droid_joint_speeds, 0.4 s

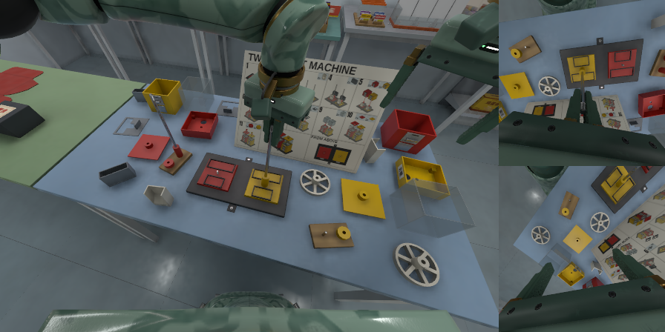R joints 129 62 -92 116 -116 132 -124, 420 -289 303, -1 1 -100, 75 67 0, 110. L joints 127 2 -106 89 -91 91 -163, 457 -49 215, 1 -1 -100, 58 81 0, 7. Torso joints 252. Base. Head 0 54. Camera 177 0 496, 59 0 -81, 0 -100 0

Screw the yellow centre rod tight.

[0.00, 0.00, 0.00, 0.00, 0.00, 0.00, 0.00, 0.00, 0.00, -0.03, 0.00, -0.02, 0.01, 0.04, 0.55, 0.80, 0.000, 0.000, 0.000, 0.000, 0.00, 0.00]
